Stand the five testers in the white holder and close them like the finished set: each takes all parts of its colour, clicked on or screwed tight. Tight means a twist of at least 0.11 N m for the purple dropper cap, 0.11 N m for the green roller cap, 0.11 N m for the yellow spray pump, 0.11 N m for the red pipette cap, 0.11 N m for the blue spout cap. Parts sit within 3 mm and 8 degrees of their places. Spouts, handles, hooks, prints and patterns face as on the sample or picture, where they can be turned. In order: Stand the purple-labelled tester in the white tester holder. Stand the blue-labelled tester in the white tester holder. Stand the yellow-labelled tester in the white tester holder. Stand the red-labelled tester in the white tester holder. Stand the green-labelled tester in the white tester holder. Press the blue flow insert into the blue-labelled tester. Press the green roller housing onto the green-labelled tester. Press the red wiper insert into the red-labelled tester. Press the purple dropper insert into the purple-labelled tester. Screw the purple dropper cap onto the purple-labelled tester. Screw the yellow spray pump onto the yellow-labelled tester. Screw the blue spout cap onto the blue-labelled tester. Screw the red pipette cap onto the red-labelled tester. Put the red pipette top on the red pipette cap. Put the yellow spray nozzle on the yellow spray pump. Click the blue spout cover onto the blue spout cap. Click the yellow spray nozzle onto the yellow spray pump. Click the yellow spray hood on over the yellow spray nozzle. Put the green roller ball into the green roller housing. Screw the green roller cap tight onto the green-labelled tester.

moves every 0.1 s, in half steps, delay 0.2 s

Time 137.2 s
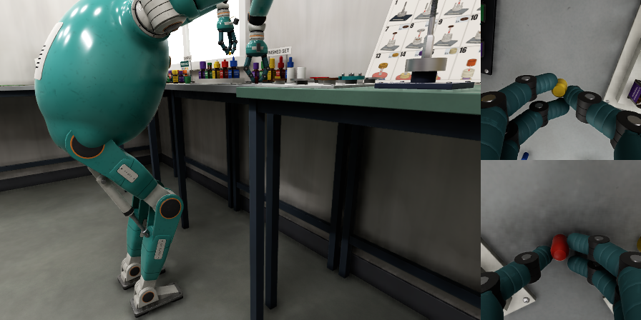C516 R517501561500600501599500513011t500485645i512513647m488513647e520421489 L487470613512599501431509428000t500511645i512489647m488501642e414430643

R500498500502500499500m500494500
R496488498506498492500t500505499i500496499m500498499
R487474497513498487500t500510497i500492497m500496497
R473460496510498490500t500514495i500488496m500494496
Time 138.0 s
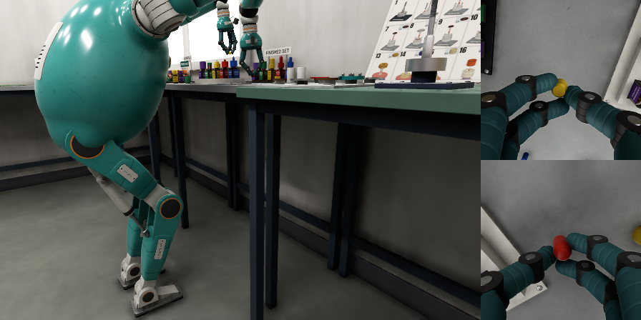C516 R512493560507600507599492514001t500489644i512513648m488501644e518416484 L487469613512599501431509428000t500511645i512489647m488501642e414430643

R432436494498498501500e477460501
R438440494500498500500
R445448493500496500500
R454456494e490486503
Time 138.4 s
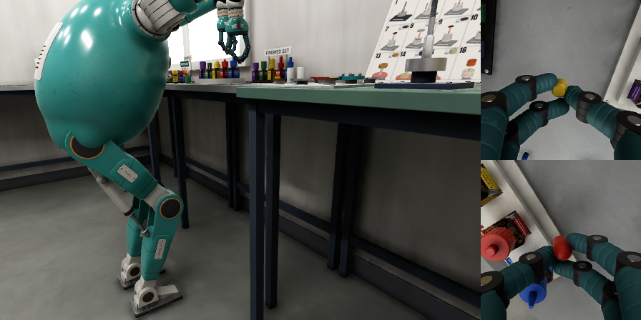C516 R497479559507600507599492515000t500489644i512513648m488499643e514408484 L487469613512599501431509428000t500511645i512489647m488501642e414430643

R461464496498498501500e498498507
R472474497498498501500
R480482498
R489490499500498500500
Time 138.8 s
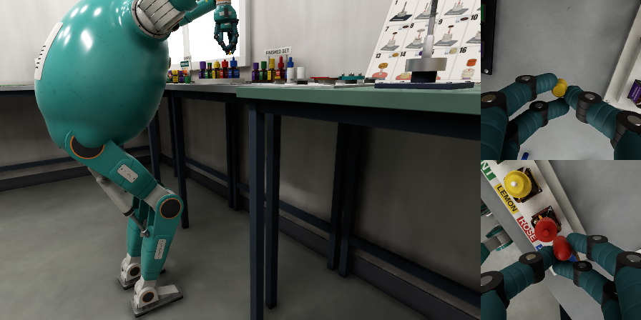C516 R487469558506600507598492517000t500489644i512513648m488499643e511404484 L487470613512599501431509428000t500511645i512489647m488501642e414430643

hold
hold
hold
R500516500503500497500
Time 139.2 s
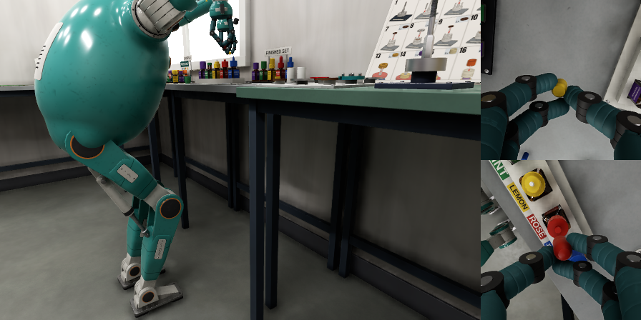C516 R484466558506600507598493519000t500489644i512513648m488499643e511403485 L487469613512599501431509428000t500511645i512489647m488501642e414430643

R500532500503500495500
R500534500502500496500
R500530500t500509497i500484493
R500524500
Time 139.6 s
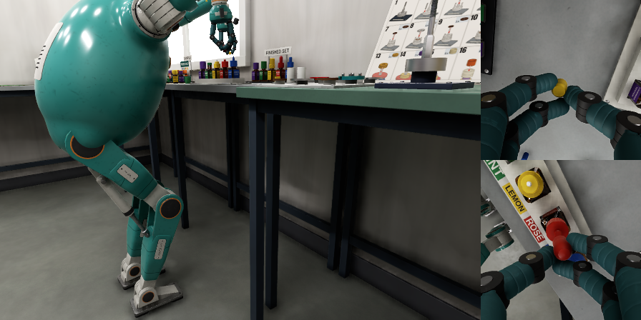C516 R484471558509599508598490519000t500489644i512513648m488499643e511404485 L487469613512599501431509428000t500511645i512489647m488501642e414430643

R500518500
R500516500
R500518500
R500514500
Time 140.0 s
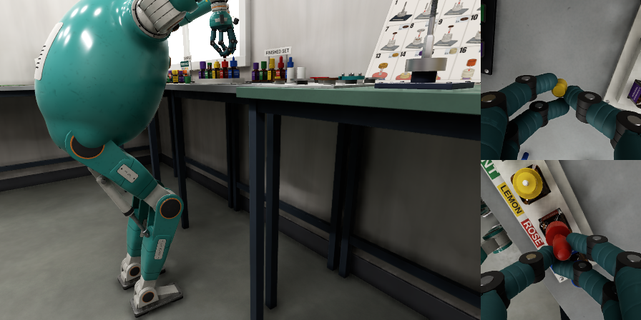C516 R484475558509599509598490519001t500488645i512513648m488499643e512406486 L487469613512599501431509428000t500511645i512489647m488501642e414430643

R500508500
hold
hold
R500498500t500507497i500487495
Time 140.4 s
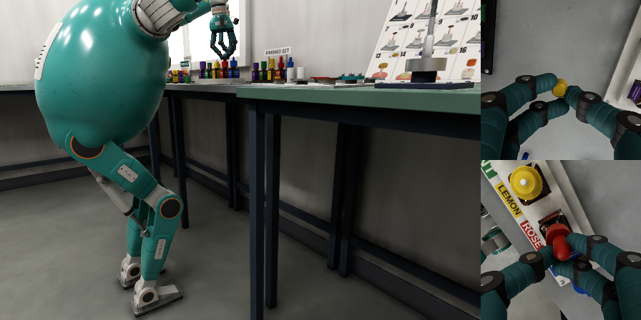C516 R484478558509599509598490519001t500488645i512513648m488499643e513407487 L487469613512599501431509428000t500511645i512489647m488501642e414430643

Rt500502499i500496498m500499500
Rt500499500i500501500m500501500
Rt500498500i500502500m500503500
Rt500497500i500503500m500504500
Rt500496500i500504500m500505501
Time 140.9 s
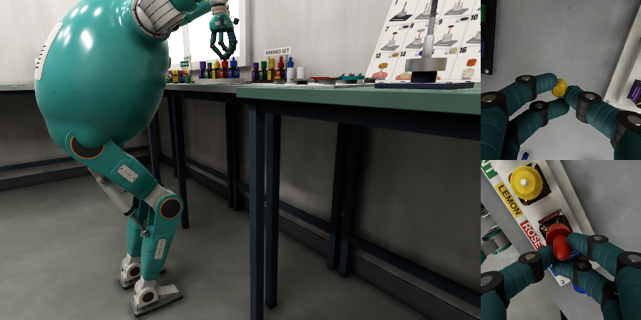C516 R484478558509599509598490519002t500487645i512514648m488499643e513407487 L487469613512599501431509428000t500511645i512489647m488501642e414430643

Rt500491500i500507499m500515502
R501496502498500501500t500494500i500505499m500516503
R504484502490500510500i500503499m500514502
R505474503484500518500i500500499
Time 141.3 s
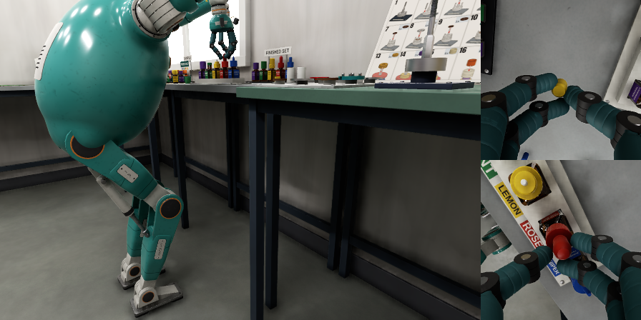C516 R484478558509599509598490519011t500483645i512518648m488505644e513407487 L487469613512599501431509428000t500511645i512489647m488501642e414430643

R515468509487500513500m500504501
R526468512
R525482511
R518500509e500498500
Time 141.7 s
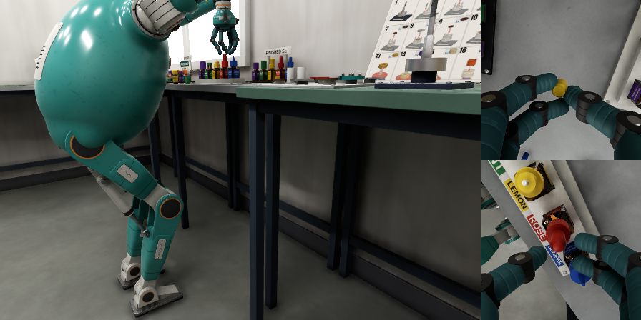C516 R486473558500600501598500519023t500479645i512520646m488518646e513407488 L487470613512599501431509428000t500511645i512489647m488501642e414430643

R509512505500500500500m500501500
R504514502
R500516500
R500518500
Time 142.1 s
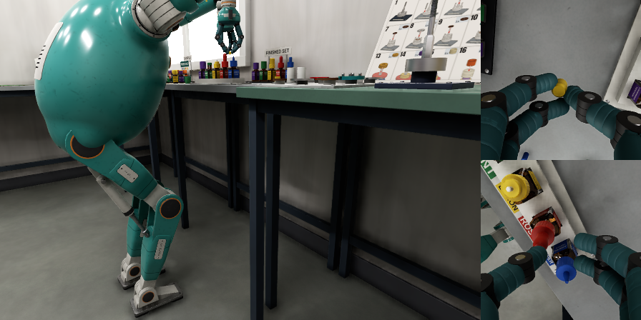C516 R490471560500600500598500519023t500479645i512520646m488519646e513407489 L487469613512599501431509428000t500511645i512489647m488501642e414430643

R502524499t500499501
R503528500
R504528499t500497503
Rt500496503
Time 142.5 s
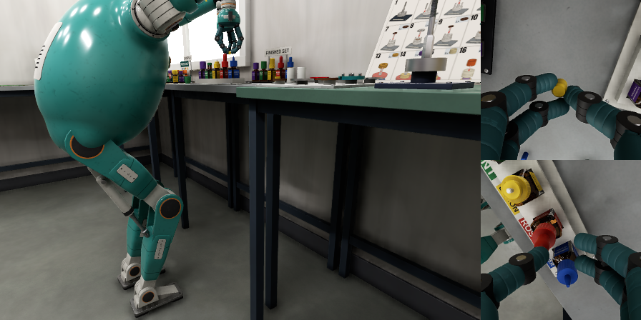C516 R489472560499600501598501519021t500481643i512520646m488520646e513408489 L486469613512599501431509428000t500511645i512489647m488501642e414430643

Rt500496504
Rt500495504
R506524501t500494504
R506514501t500494504
R506502501t500499503i500497500m500497500
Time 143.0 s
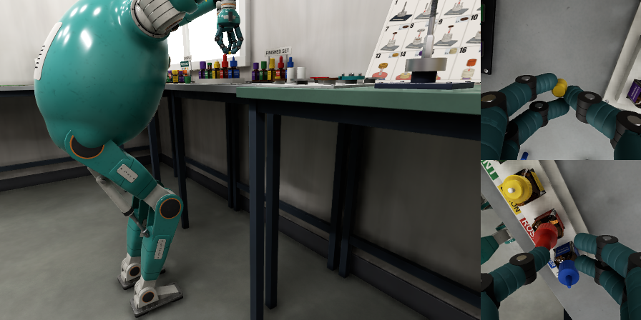C516 R489473560498600501598502519021t500482644i512520646m488520646e514409489 L486469613512599501431509428000t500511645i512489647m488501642e414430643

R504492499500494497500t500501500i500498499
R503484497500486497500t500508497i500494498m500493498
R507480496500474497500t500514494i500490497m500490497
R513482494502466499500t500501500i500500501m500500501
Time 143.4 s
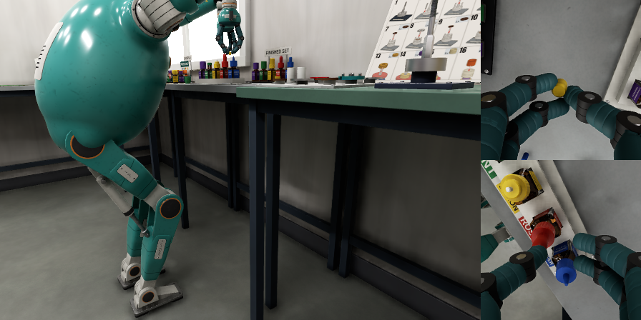C516 R490472560498600500598502521022t500479647i512518646m488518646e514408489 L487470613512599501431509428000t500511645i512489647m488501642e414430643

R521484491500464500500t500496502e503502485
R527486488500464500500m500505502e503502482
R531484487500464500500i500502501
R534484485500464500500 L499500496
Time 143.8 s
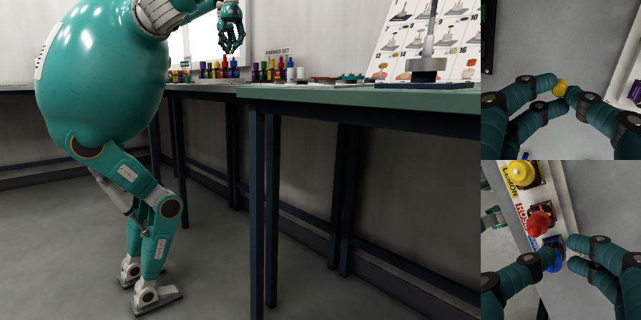C516 R493468559499600500590501543012t500485644i512515646m488515646e514409487 L487469613512599501431509428000t500511645i512489647m488501642e414430643

R538486484500462500500 L494502484
R540486482500462500500 L490500469
R540484482499464498500 L484500449
R540484482499464498500 L478500430e506486492
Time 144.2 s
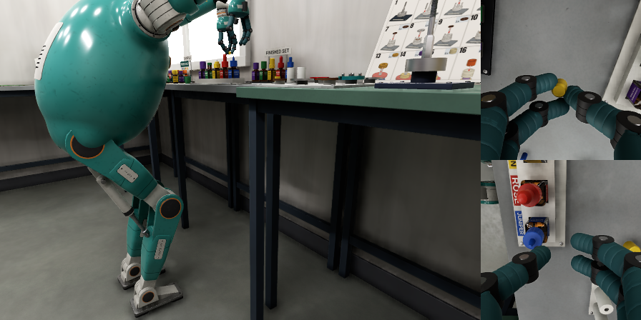C516 R500464556499600501575500566018t500482646i512517647m488517647e516411482 L486470611512599501431509428000t500511645i512489647m488501642e414430643

R540486482500462500500 L474500415
R540488482500462500500 L471500405
R542490481500464500500 L470500408
R543490483500464500500e502504483 L473500414
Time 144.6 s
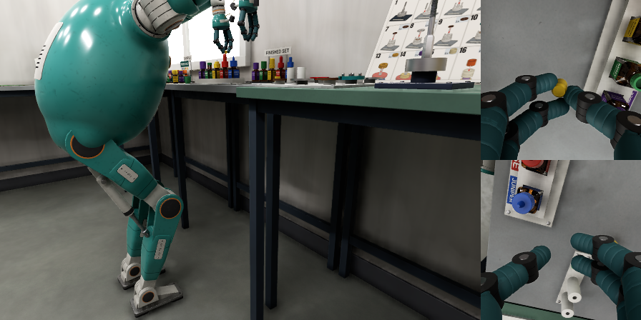C516 R509461552499600500554500584018t500482646i512517647m488517647e517413478 L482469597512599502431510428000t500511645i512489647m488501642e416428640

R541492484500462500500 L476500427
R540494482500462500500 L482500440
R542496481500464500500 L487500456
R542498481499464498500 L490500469
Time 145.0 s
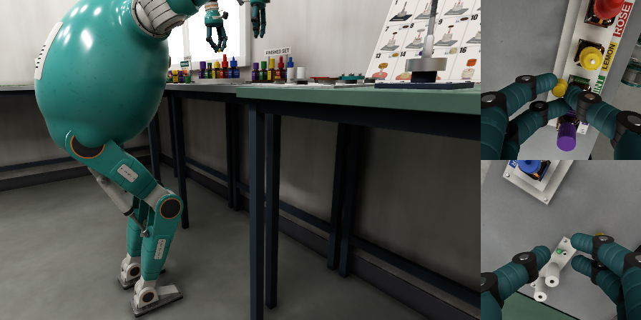C516 R518459548499600500528500596018t500482646i512517647m488517647e518415474 L476469578512599502431510428000t500511645i512489647m488501642e422425635

R543504483499462498500 L496500485
R541510484500462500500
R538518484500464500500
R534526485502464499500 L500500500
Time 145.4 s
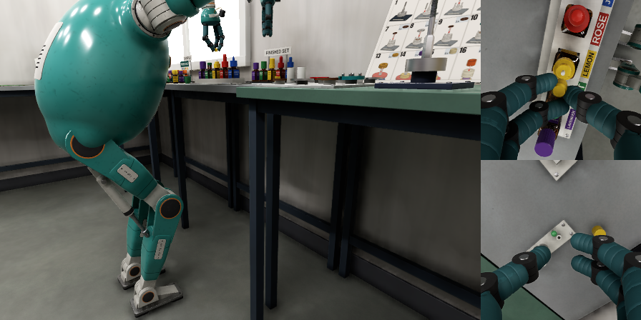C516 R527458544500600500500500600018t500482646i512517647m488517647e519418472 L473469571512599501431509428000t500511645i512489647m488501642e426423632

R527534488502462499500e504514486
R521538491500462500500e504512492
R515542493500464500500
R512544495500464500500
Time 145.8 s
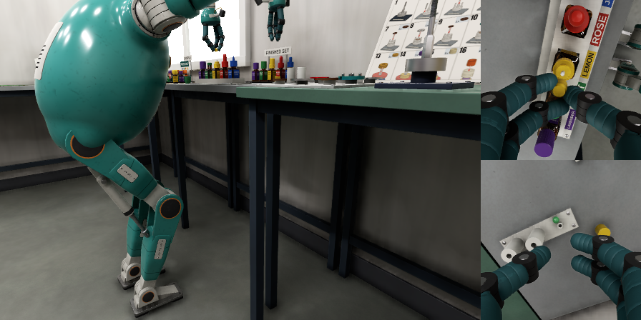C516 R535464541500600501472499596018t500482646i512517647m488517647e520421469 L473469571512599501431509428000t500511645i512489647m488501642e426424632

R507546496500462500500
R506546498500462500500
R504544499500464500500
R502542499500464500500
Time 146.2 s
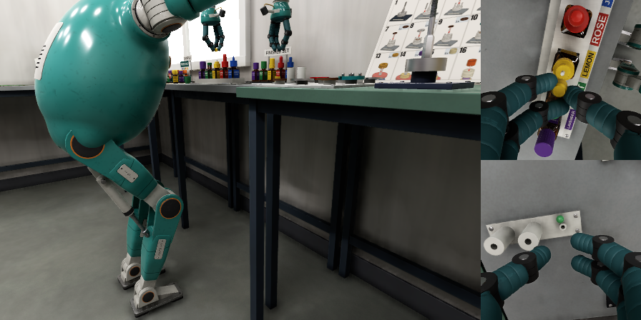C516 R538474540499600500447500585018t500482646i512517647m488517647e521426467 L473469571512599501431509428000t500511645i512489647m488501642e426424632

R502540499500464500500
R502536499502464499500
R500534500500464500500e501506494
R500532500500464500500
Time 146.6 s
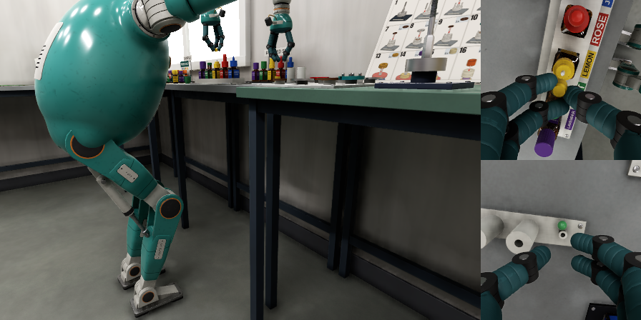C516 R538483539499600500425500567018t500482646i512517647m488517647e523430466 L473469571512599501431509428000t500511645i512489647m488501642e426424632

R500526500500462500500
R500522500500462500500
R500520500500464500500
R500520500500464500500
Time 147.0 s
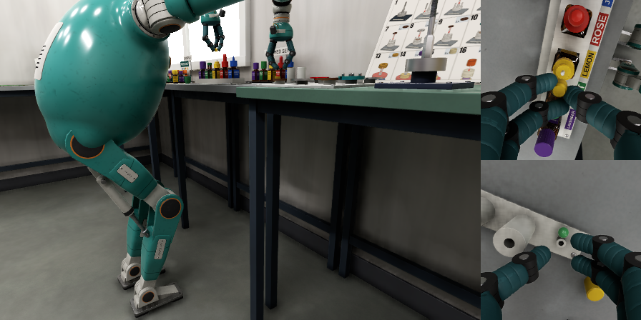C516 R538490539500600500410500543018t500482646i512517647m488517647e523432466 L473469571512599501431509428000t500511645i512489647m488501642e426424632

R500520500500464500500
R500518500500466500500
R500512500500478500500
hold
